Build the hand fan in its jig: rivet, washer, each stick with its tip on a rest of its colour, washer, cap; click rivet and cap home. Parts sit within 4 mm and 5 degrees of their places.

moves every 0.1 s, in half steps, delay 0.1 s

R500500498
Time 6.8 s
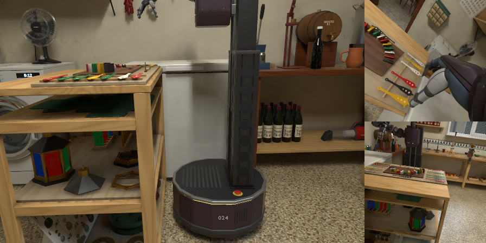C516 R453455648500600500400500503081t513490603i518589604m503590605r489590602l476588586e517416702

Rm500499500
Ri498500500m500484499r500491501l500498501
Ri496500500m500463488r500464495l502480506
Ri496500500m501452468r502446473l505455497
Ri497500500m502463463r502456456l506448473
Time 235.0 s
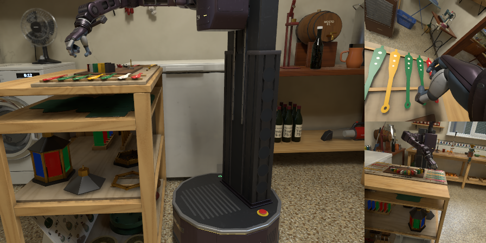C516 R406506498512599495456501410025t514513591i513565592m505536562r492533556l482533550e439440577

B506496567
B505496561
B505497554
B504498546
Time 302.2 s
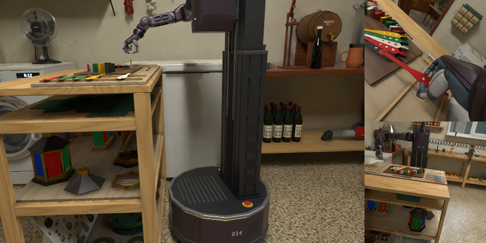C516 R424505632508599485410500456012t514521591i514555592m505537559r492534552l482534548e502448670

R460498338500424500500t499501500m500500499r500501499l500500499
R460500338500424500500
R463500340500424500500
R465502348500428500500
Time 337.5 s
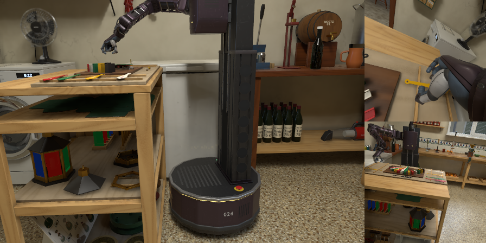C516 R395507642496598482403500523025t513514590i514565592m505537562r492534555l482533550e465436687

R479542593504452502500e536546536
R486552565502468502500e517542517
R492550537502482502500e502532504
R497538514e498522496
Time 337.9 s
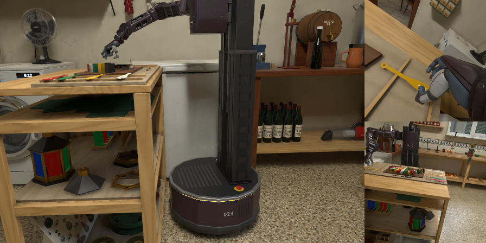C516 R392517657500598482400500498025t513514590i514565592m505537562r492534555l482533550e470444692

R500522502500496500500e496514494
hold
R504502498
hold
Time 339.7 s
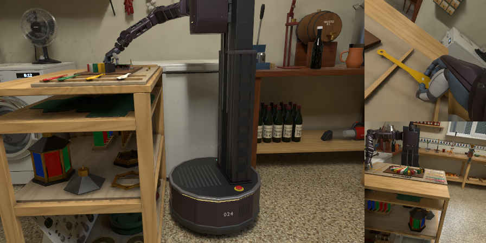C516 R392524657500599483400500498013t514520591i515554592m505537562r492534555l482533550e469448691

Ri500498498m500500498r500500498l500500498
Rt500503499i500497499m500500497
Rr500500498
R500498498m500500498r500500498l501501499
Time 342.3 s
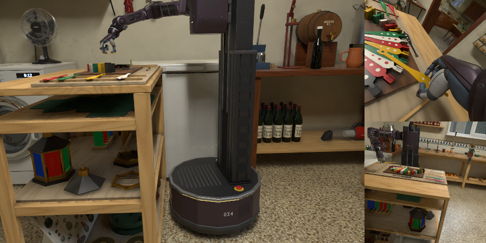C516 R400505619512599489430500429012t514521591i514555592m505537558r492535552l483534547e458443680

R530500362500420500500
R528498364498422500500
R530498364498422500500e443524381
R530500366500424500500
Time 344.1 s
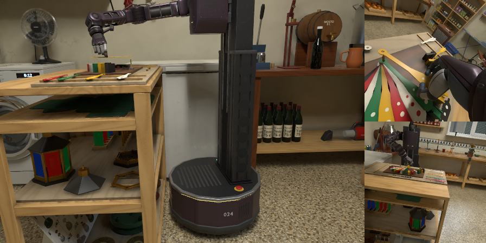C516 R412509566516599505530500405012t514521591i514555592m505537558r492535552l483534547e441455631

R502514496
R502514498
R502516500
R502512500
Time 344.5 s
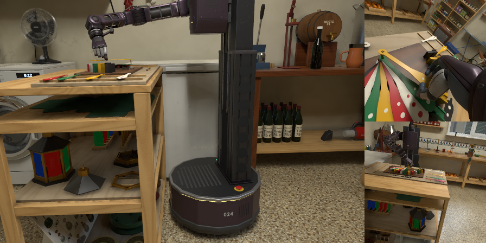C516 R412513565516599505530500405012t514521591i514555592m505537558r492535552l483534547e442457630

hold
hold
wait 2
R502508498
R502516498
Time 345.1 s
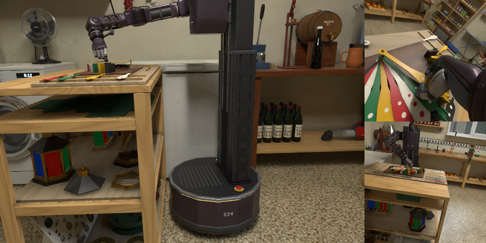C516 R412514565516599505530500405012t514521591i514555592m505537558r492535552l483534547e442458629

R502518498
R502512498
hold
R504502500
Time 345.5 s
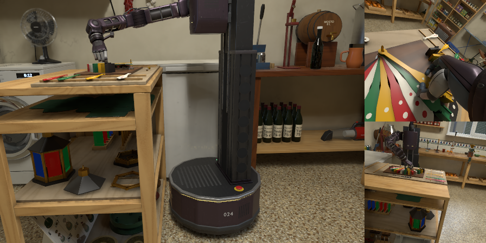C516 R412516565516599505530500405012t514521591i514555592m505537558r492535552l483534547e442460629

Re498492500
hold
hold
hold
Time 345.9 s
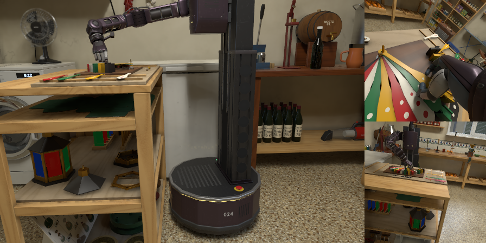C516 R412516566516599505530500405012t514521591i514555592m505537558r492535552l483534547e442459629

Rt499501500
Rt499500500i500499500
Rt500499500i500501500
Rt500496500i500504500
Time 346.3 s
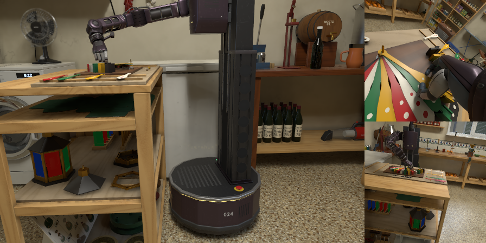C516 R412516566516599505530500405013t514521591i514555592m505537558r492535552l483534547e442459629

Rt499494501i499506500
Rt499491500i499510499m500500502r500500502l500500501
Rt497492500m500500503r500499502
Rt498493499m500500503r500499503l500499502
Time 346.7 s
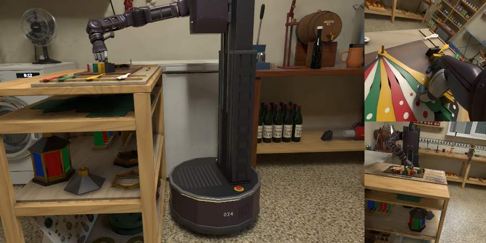C516 R412516565516599505530500405025t513513591i513564592m505537560r492534553l482534548e442459629

Rt500496499i500501500m500500502l500499502
R502500498
Rm500500501
Rt501499499r500500501
hold
Rt501500499
R502498498
R502490498
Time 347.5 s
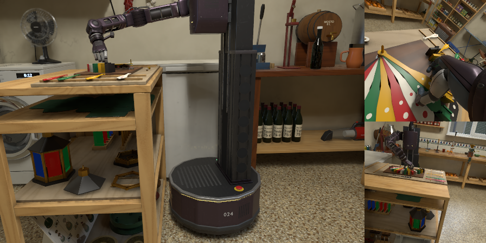C516 R412516565516599505530500405028t513511590i513565592m505537562r492534556l482533550e442459628

R502480498
R502460500500500502500t501502500
R502450500
R502452500t500502500
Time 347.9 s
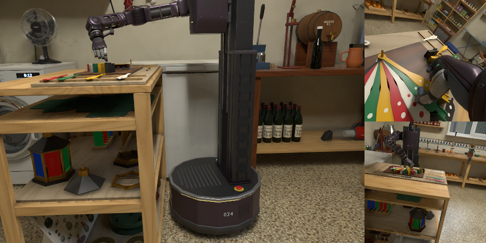C516 R412510565515599505530500405026t514512590i513565592m505537562r492534556l482533550e441455630

R504466498t499502500
R504482498t499501500
hold
hold
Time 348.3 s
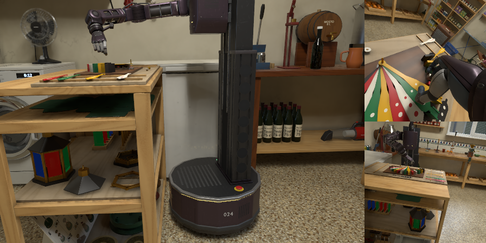C516 R412506565515599505530500405025t513514590i513565592m505537562r492534556l482533550e441453631

hold
B501504500
B502514501
B504528502
B506542503
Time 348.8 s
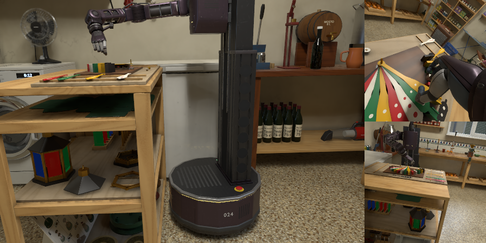C516 R412506563515599505530500405025t513514590i513565592m505537562r492534556l482533550e441453625

B508553504
B510559505
B510561505
B509559505
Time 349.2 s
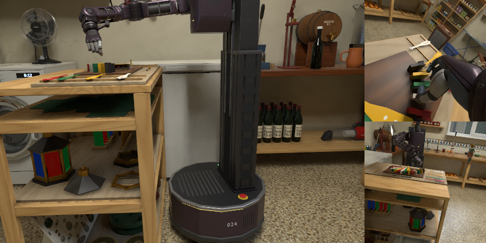C516 R413506534515599506532500405025t513514590i513565592m505537562r492534556l482533550e441453600

B508553504
B507542503
R500498504500500500500 B505530502
B502515501
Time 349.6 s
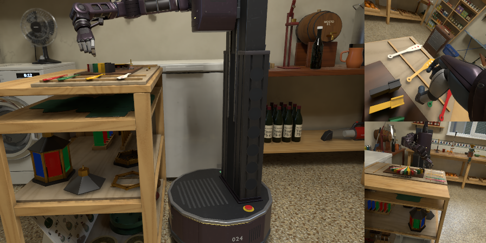C516 R414506513515599506533501406025t513514590i513565592m505537562r492534556l482533550e441453580

hold
hold
hold
hold
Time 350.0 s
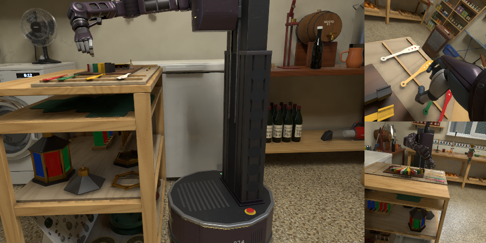C516 R414506513515599506533500406025t513514590i513565592m505537562r492534556l482533550e441453579

hold
hold
hold
R498498496500508500500
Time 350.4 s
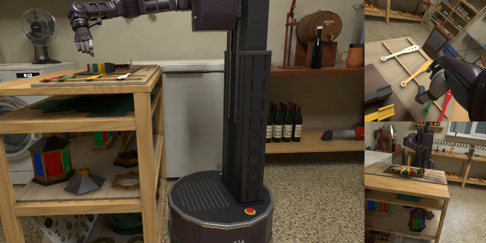C516 R414506513515599506533501406025t513514590i513565592m505537562r492534556l482533550e441453579

R491498490500518500500
R483498483500534500500
R475498477500550500500
R466498472500566500500
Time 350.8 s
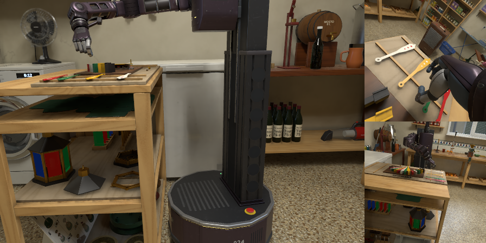C516 R411506510516599503518500402025t513514590i513565592m505537562r492534556l482533550e441453580

R460498468500574500500e501478510
R458500464500578500500e500466498
R458498462498580502500
R458500462498580502500
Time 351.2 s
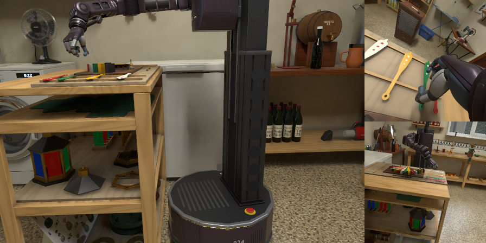C516 R403506504517599496469501405025t513514590i513565592m505537562r492534556l482533550e441447580

R458498464500580502500
R460498464500582500500e507454442
R460498462500582500500e510472433
R458500462498580502500e510500427
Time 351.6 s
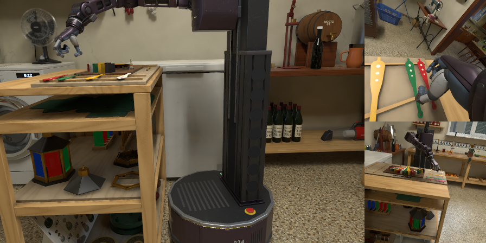C516 R395506497512598488425501434025t513514590i513565592m505537562r492534556l482533550e442440570

R456504463500580502500e516526427
R460520466500574502500
R468538472500566502500e525566416
R479552477500550502500e532576428
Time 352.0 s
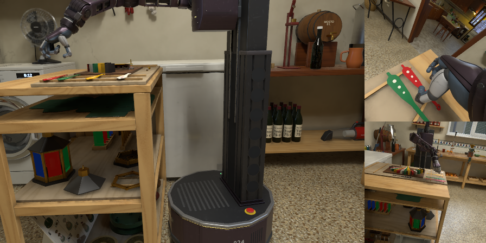C516 R387508490504598483403500478025t513514590i513565592m505537562r492534556l482533550e445447555

R487558487500532500500e533572442
R494548496502516500500e528554460
R500532500
R502516502
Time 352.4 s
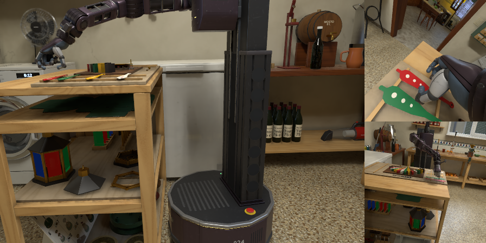C516 R384517488501598483400500497025t513514590i513565592m505537562r492534556l482533550e450458547

hold
hold
hold
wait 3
R502514498t500504500i500495500
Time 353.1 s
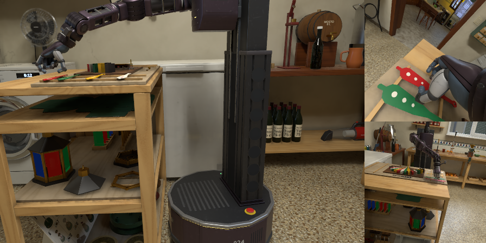C516 R384519488501599483400500497025t513514590i513565592m505537562r492534556l482533550e450458546

R502526498498502500500
R504528498i500495500
R502518500t501502500i501495500e510522495
R502510500i501495500e508518496
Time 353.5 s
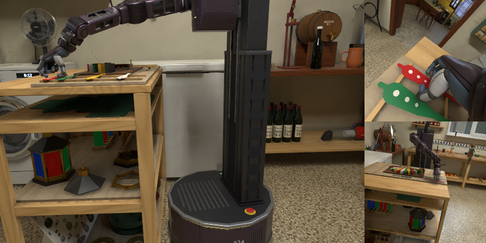C516 R384523488501598482400500498018t514518590i514559592m505537562r492534556l482533550e453462544

R502504502t501502500i501495500e504512500
Rt500503500i500495500e500504500
Rt500504500i500495500
Rt499500500i500499500
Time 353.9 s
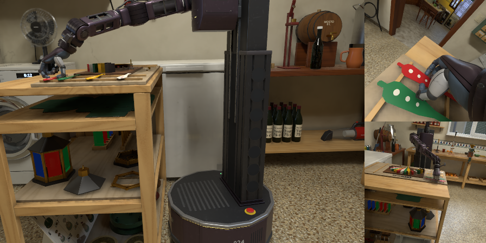C516 R384524488500598482400500498014t514519591i514554592m505537562r492534556l482533550e453464544

Rt500501499i501498498m500500499r500500498l500500499
Rm500500497l500500498
Rt500503499i500497499r500500497
Rm500500497
R502498500
R502490500r499501499l500501499
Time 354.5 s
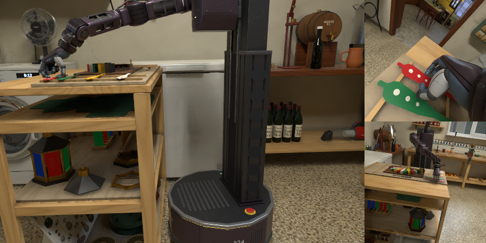C516 R384524488500598482400500498013t514520591i515555591m506537559r492534553l482533548e453464544

R502480500
R502464500
R500454500
R502452500
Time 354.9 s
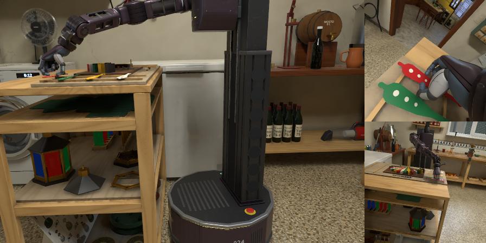C516 R384519488500598482400500498013t514521591i514555592m506537558r491534552l482534547e450460547

R502458500
R502474500
R502488500
hold
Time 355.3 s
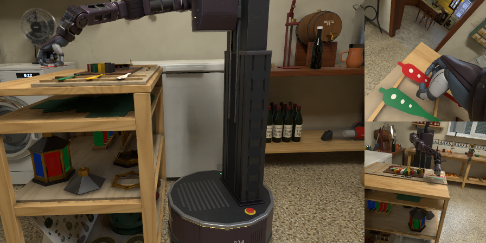C516 R384513488500598482400500498013t514521591i514555592m506537558r491534552l482534547e449457549

hold
hold
R504490502
R506482508500504500500
R514468527500512500500e479488545
